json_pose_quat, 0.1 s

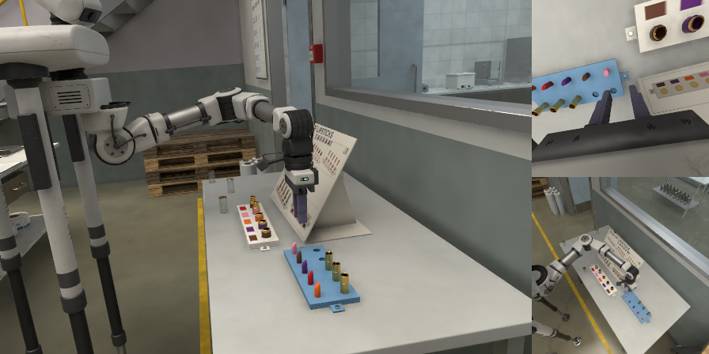R 699 -238 99, -1 1 -100, 0 100 1, 32. Base. Camera 479 -1170 459, 14 95 -26, 98 -17 -7
{"arm": {"position": [0.699, -0.238, 0.099], "rotation": [0.003, -0.001, -1.000, -0.004], "gripper": 0.032}, "base": [0.000, 0.000, 0.000]}

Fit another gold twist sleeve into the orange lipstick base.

{"arm": {"position": [0.712, -0.291, 0.099], "rotation": [0.001, -0.001, -1.000, -0.002]}}
